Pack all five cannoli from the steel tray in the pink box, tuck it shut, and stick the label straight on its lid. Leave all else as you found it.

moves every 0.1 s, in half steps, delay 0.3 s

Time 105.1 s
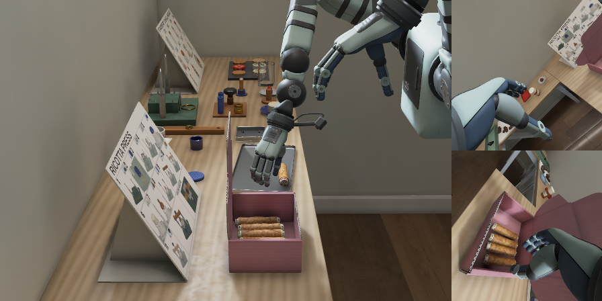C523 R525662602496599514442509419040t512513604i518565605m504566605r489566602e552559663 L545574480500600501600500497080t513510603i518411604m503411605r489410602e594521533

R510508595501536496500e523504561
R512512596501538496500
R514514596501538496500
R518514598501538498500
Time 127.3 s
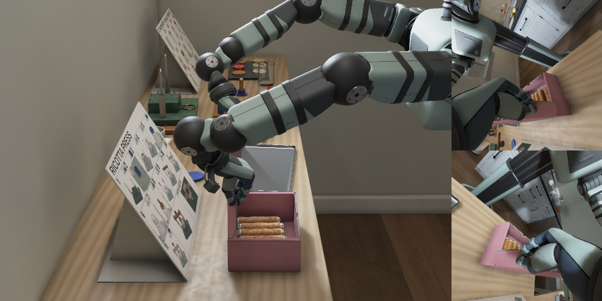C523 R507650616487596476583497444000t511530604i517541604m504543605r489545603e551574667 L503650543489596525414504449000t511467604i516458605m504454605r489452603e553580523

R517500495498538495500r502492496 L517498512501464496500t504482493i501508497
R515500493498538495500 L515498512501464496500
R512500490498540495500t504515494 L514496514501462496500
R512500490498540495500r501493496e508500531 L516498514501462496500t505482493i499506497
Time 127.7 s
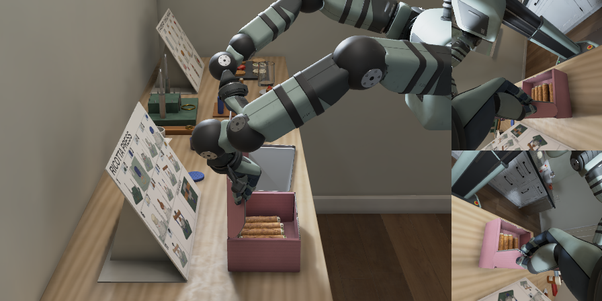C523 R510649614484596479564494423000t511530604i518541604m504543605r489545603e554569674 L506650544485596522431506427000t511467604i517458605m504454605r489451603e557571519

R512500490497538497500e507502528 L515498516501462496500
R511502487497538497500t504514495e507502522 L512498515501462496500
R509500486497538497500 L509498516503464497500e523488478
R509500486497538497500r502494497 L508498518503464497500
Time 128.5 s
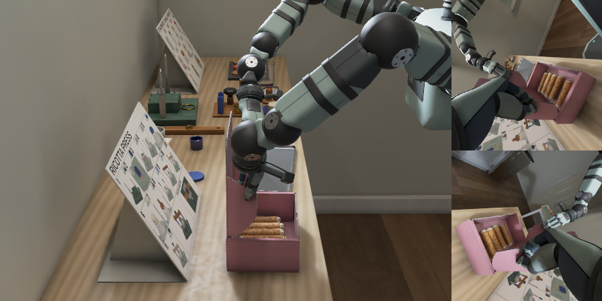C523 R513649608479597487512490401000t512530604i518541604m504543605r489544602e557566683 L510650551480597515481511402000t512467604i517457605m504454605r489451603e567561511

R510504484494532500500 L507502515506470500500
R525516490490514511500t504514495 L525512507514486509500
R542528500484496522500 L543524498519504519500
R549538505482488527500e502560547 L549534494520512526500
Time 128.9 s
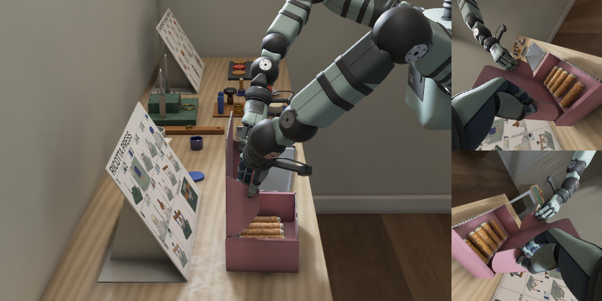C523 R514649605476597490486486402000t512531604i518541604m504543605r490544602e557566684 L511650554477597512506514401000t512467604i517457605m504454605r489451603e571559508

R547546506484486528500 L545540493520516526500
R542554509484484528500 L541546493518518526500
R537560509485482529500 L536552496518518528500
R531564509487482529500t504512496i499493497m500495498 L531556496516518527500
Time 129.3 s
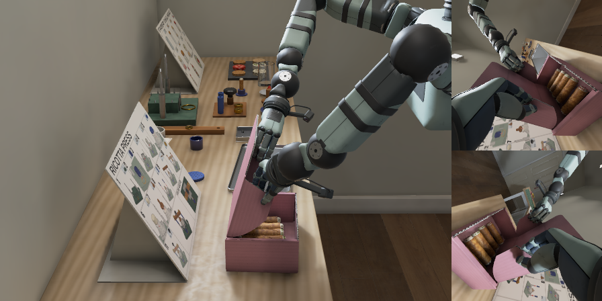C523 R523655604460588476496472404000t513532603i518542604m504543605r490544602e558576692 L520657554462588528496528404000t512467604i517457605m504454605r489451602e576568499

R525564507490482528500 L525552496513516524500
R514544507493488519500 L515532499507510515500
L506510502
R498510506t505510497i499491496m500495497r501494497 Lt506483493i500509496r501506497
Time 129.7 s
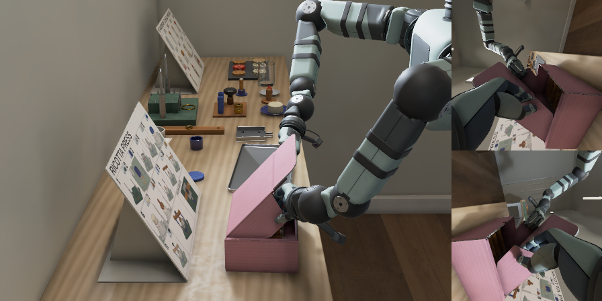C523 R530666604446575461516464408000t512533603i518544605m504544605r490545602e558592696 L527668553450575543477536410000t512467604i517456605m504454605r489452602e576583495

hold
hold
hold
L499498502
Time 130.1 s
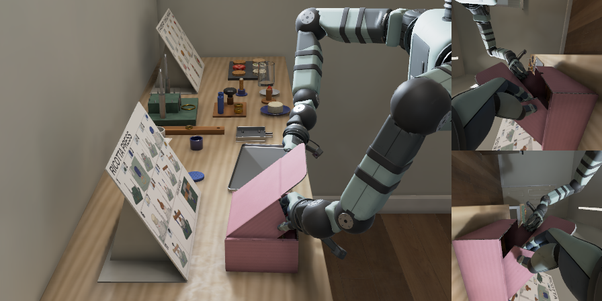C523 R531668604445573459519463409000t512533603i518544605m503544605r490545602e558594697 L527669553448573544474536410000t513467604i518456605m504454605r489452602e575585495

L499496502
L499496502
hold
hold
R501500503500500500500t506510497r500495497
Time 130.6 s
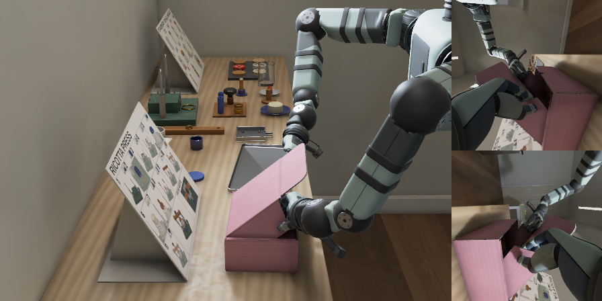C523 R531668604445573459519463409000t512533603i518544605m503544605r490545602e558594697 L527669553448573544474536410000t513467604i519456605m504454605r489452602e575584495

hold
hold
R501502503
R502498501500500500500
hold
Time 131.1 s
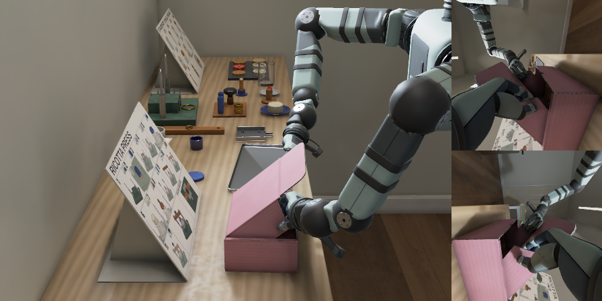C523 R531667604445573459519463409000t512533603i518544605m503544605r490545602e558594697 L527669553448573544474536410000t513466604i519456605m504454605r489452602e575584495

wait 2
Rt506509497
Rt503504499i500496498m500497499r500498499
Rt499500500i500501500m500501500r500501500
Rt500499500
R501500503r500501500
Rt501499500i500501500m500501500
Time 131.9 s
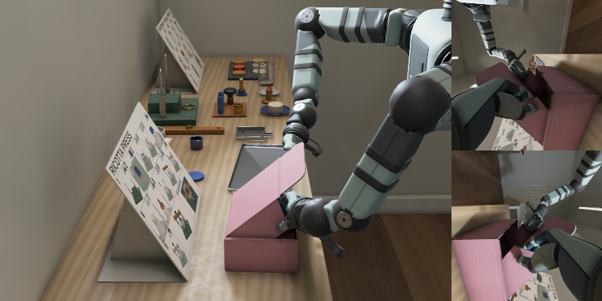C523 R531667604445573460519464409001t512531604i518545605m503545606r489547602e558594697 L527669553448573544474536410000t513466604i519456605m504454605r489452602e575584495

Rt501498500m500502500r500501500
Rt501494500i500506500m500506499r500505500
Rt500493500i500507500m500507499r500508500
Rt500495501m500506500r500506500
Rt500499501
R519500500498502499500
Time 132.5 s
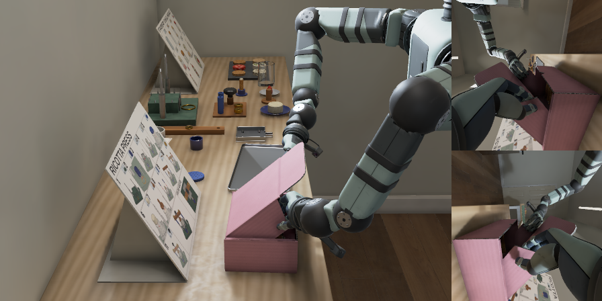C523 R531667605445573460519464409012t513526604i518550605m503551605r489552602e558594697 L527669553448573544474536410000t513466604i519456605m504454605r489452602e575584495

R543502498499504497500
R557498501501506496500m501500500r500499500
R560488505503506497500t500501500i500501500
R552476521507506488500i500500501r500497500
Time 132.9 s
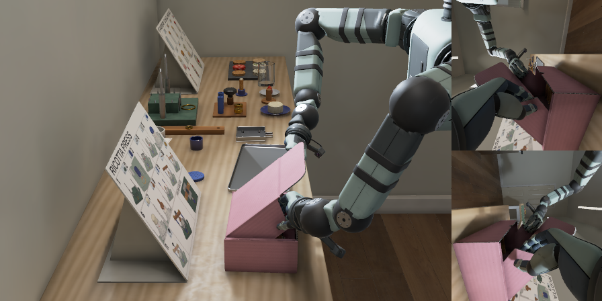C523 R535668604445573460517463409016t512525605i518553605m503554605r489555602e559595698 L527669553449573544474536410000t513466604i519456605m504454605r489452602e575584495

R536462541511504476500t500506499i500498500m500499500r500497500
R519450543513502469500t500502500i500499500
R506442530512502466500i500498500r500498500
R493438512512504466500t500504499i500496499m500499500
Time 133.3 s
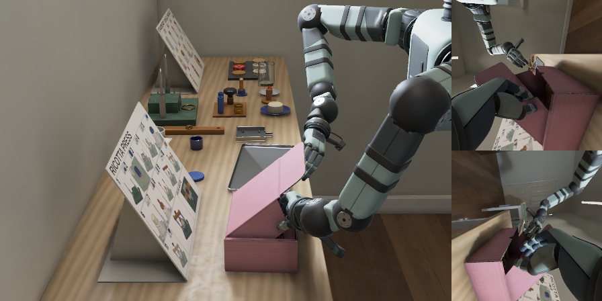C523 R546663609451580466510466406014t513527604i518553606m504554605r489552602e562588702 L527669553449573544474536410000t513466604i519456605m504454605r489452602e575584495

R483434500512504466500t500501500i500498500m500499500
R478432496511504464500r500499500
R479432494510504465500t501504499i500498499m500499499r500499500
R481436487512504468500t500500501i500499500m500499500 Lt506484493i498510496r501505498
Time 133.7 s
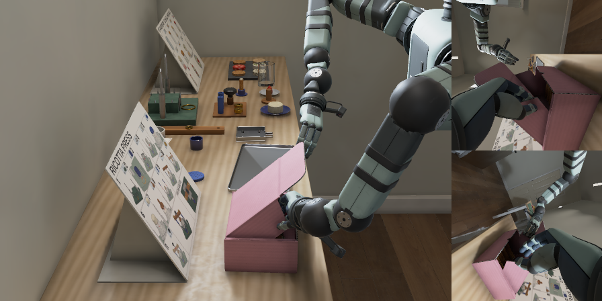C523 R545650613472593474500473404008t513530604i518550605m504552605r489550602e567566701 L527669553449573544474536410000t513466604i519456605m504454605r489453602e575584495

R484448475512502472500t500499500m499500500
R487466455514502479500t500505499i500497500m500499500e484476443
R490486433517502489500t500499500i500499500m500499500
R496502418518500496500t500501500m501500500
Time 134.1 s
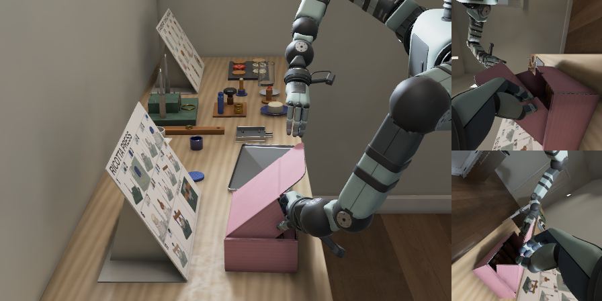C523 R541637610495598483493483402008t513530604i518549605m503551605r489549602e569553693 L527669553448573544474536410000t513466604i518455605m504454605r490452602e575584495

R498506412520500499500t500497501m500498501 Lt506485494r500504498
R500504434513500500500i500501500 Lt503493498i500505499m500502500r500502499
R502502471 Lt500501500i500499500m500501500r500501500
R502500501500500500500 Lm500500499r501500500
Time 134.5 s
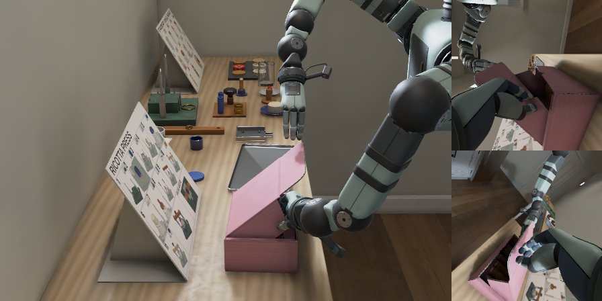C523 R539637594500600498492498400006t513531604i518548605m504551605r489549602e564549672 L527669553449573544474536410000t513466604i518455605m504454605r490452602e575584495

Lm500499499
Lt501500500i500499500r500499499
Lt501501500i500498500m500498500r500498500
Lt501505500i500494500m500495500r500495500
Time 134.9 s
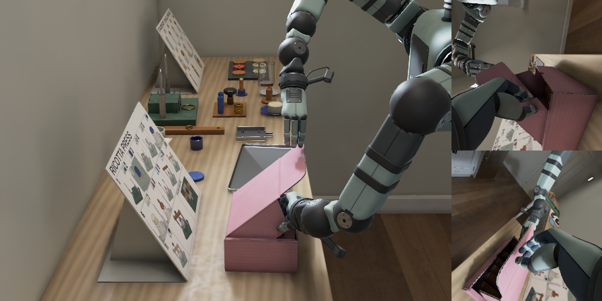C523 R539637590501600500492500400006t513530605i518549605m503549606r489549602e563549668 L527669553449574544475536410002t512469604i518454606m504453605r490451602e575584495

Lt500507500i500493500m500494501r500494500
Lt500506500r499496500
Lt500503500m500498500r499499500
hold
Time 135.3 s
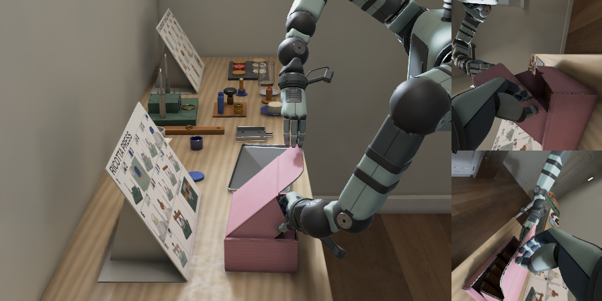C523 R539637590500600500492500400006t513530605i518549605m503549606r489549602e563549668 L527669552449573545475537410011t513473605i518449605m504448605r490447602e576584494

Lt500499500
L520496499502502501500
L546492495502506501500
L550484490499504497500t500501500i500499500m500499500r500499500
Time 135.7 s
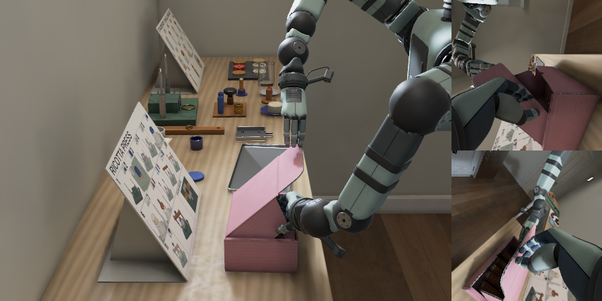C523 R539637590500600500492500400006t513530605i518549605m503549606r489549602e563549668 L527669553449573545475537411016t513475605i518447606m504447605r489445602e575584495

L536476483496496492500t499500500i499500500m499500500r500501500
L511466476497486486500t500503500i500497500m500497500r500497500
L487454470496476482500t500501500i500499500m500499500r500500501
L474450467493472478500t500503500i500497500m500497500r500497500
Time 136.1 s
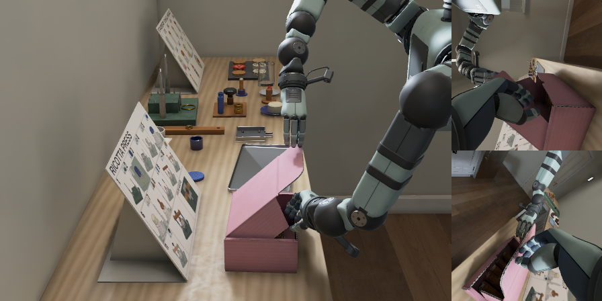C523 R539637590500600500492500400006t513530605i518549605m503549606r489549602e563549668 L535666550451575545475537411016t513475605i518446606m503446605r489445602e580579492

L472448466493472478500t500501500i500499500m500499500r500499500
L473454473493472478500t500503500i500497500m500497500r500497500
L474460482490472480500
L475470493487476478500t500503500i500497500m500497500r500497500
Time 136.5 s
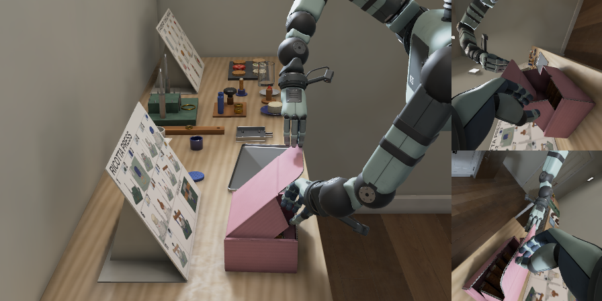C523 R539637590501600500492500400006t513530605i518549605m503549606r489549602e563549668 L531656542456583533498536407021t512478605i518444606m503444605r489443602e587568491

L474478501485478477500
L474488512482478479500t500503500i500498500m500498500r500498500
L476494519480478478500t500502500i500498500m500498500r500498500
L477496522480480478500t500503500i500497500m500498500r500498500
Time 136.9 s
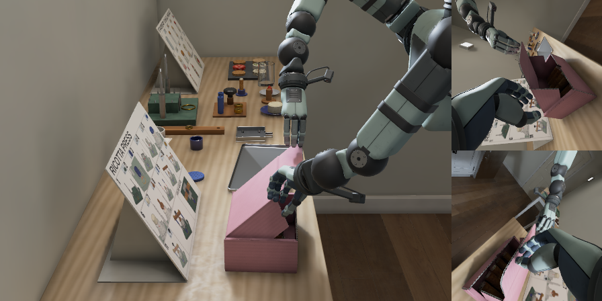C523 R539637590500600500492500400006t513530605i518549605m503549606r489549602e563549668 L525650539466592517521525406027t512480605i518441606m503440605r489440602e587558496

L478496520481480476500t500502500m500498500r500498500
L478496520483480477500t500503500i500498500m500498500r500498500
L475496521480480478500t500501500m500498500r500498500
L476496519480480478500t500503500i500498500m500497500r500497500
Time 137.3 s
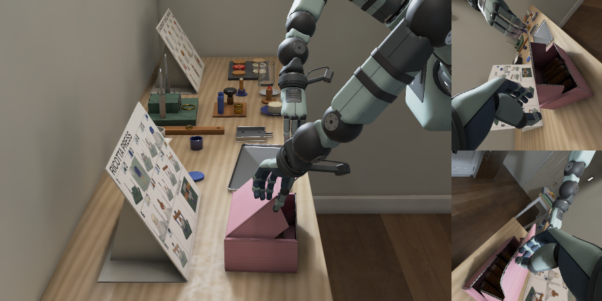C523 R539637590500600500492500400006t513530605i518549605m503549606r489549602e563549668 L520650542482598499539506408033t512483605i518438606m503438605r489438602e580550507

L478496520480480478500t500501500
L478498520480478478500t500503500i500497500m500498500r500498500
L475498521482478479500t501501500i500498500
L476498519483480477500t501503500i500497500m500498500r500498500
